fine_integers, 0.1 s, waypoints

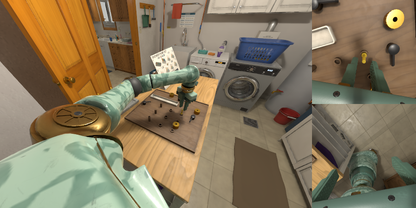R 432 -115 260, 0 0 -100, 0 -100 0, 110. L 542 370 73, -1 1 -100, -8 -100 -1, 26. Base. Head 55 39. Camera 129 70 490, 45 63 -63, 82 -57 0
43206,-11496,26034,31404,9,18,11000,54224,36964,7334,-31296,1200,92,2610,0,0,0,9590,6833

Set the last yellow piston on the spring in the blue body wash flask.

43223,-11572,26016,31405,9,23,11000,54171,36941,4938,-31284,1197,86,2610,-1,-68,-6,9521,6833
